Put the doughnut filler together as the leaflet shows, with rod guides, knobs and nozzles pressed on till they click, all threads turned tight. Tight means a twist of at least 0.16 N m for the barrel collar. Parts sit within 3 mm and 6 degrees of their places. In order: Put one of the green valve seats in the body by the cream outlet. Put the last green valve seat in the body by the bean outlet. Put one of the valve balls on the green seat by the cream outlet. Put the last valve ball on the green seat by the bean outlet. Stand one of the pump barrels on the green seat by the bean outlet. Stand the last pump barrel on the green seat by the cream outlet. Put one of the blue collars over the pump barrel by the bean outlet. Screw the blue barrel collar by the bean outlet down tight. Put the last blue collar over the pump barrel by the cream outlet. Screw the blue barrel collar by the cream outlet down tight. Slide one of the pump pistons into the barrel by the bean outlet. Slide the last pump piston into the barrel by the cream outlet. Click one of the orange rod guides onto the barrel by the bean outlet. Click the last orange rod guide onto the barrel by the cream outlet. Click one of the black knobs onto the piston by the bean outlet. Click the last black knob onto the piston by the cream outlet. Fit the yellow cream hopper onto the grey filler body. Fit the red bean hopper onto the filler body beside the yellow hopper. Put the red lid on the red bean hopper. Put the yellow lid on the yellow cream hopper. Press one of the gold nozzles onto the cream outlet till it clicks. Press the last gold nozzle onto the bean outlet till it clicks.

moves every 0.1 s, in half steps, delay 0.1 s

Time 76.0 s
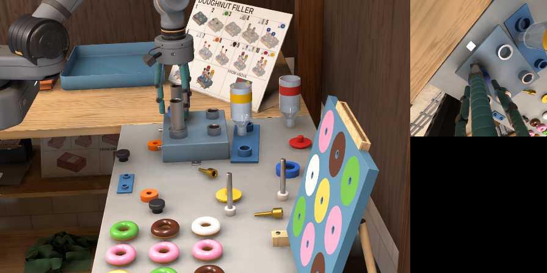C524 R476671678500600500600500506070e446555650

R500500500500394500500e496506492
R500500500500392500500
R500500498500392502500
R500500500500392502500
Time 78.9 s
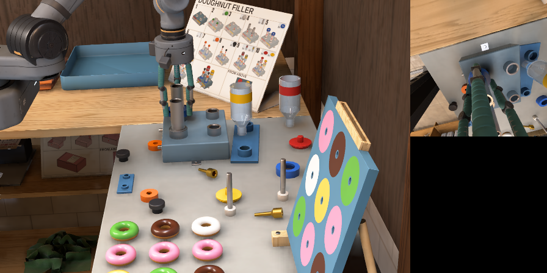C524 R475671679500600500592500540056e446555649

R502502498498608500500e500506498
R500502498498608500500
R500502498498608500500
R500502498498608500500
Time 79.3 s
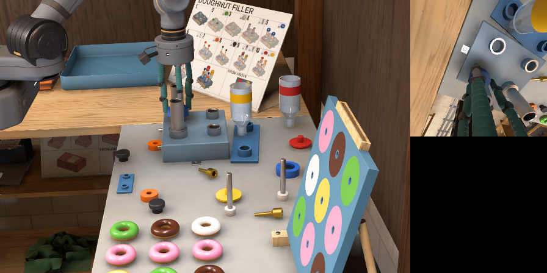C524 R476671679500600500591500459056e446555649

R500502498498606500500
R500502498498606500500
R500502498498608500500
R500502498498608500500
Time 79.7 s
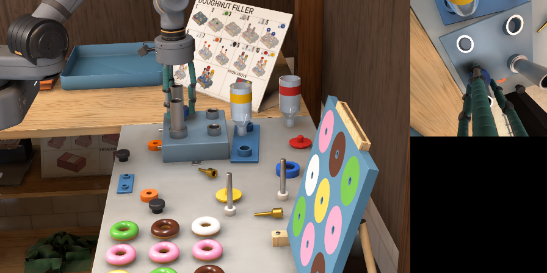C524 R476671679500600500532500405056e446555650

R500502498498608500500
R500502498500608500500
R500502498500608500500
R500502498500608500500
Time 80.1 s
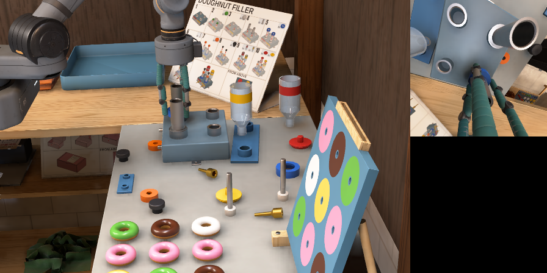C524 R476671679500600500452500412056e446554650

R500502500500608500500
R500502500500608500500
R500502500500608500500
R500502500500608500500
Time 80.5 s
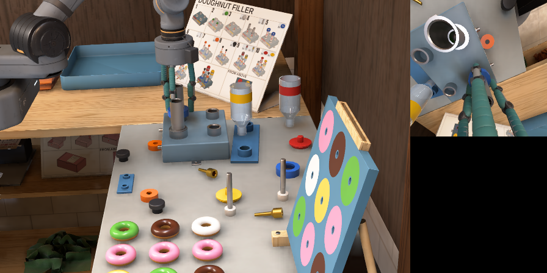C524 R475671679500600500403500476056e446553651

R500502500500608500500
R500502500500606500500
R500502500500582500500e500504498
R502500500500540500500
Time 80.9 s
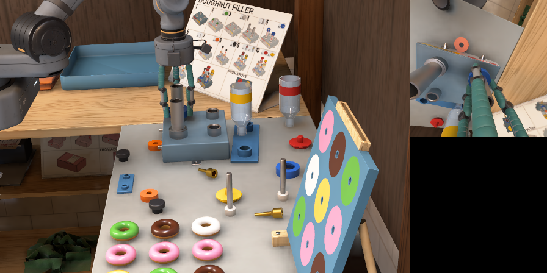C524 R475671679500600500417500555056e447553652

hold
hold
R502500500500498500514
hold
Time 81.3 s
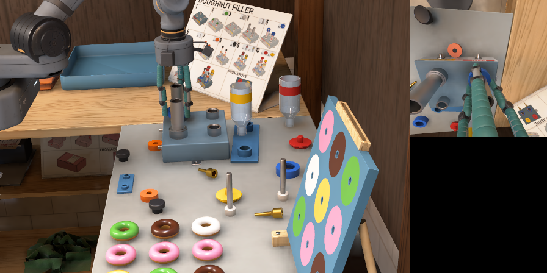C524 R475671679500600500428500569056e447553652

R500500500
hold
R500500500500494500500
R500500500500454500500
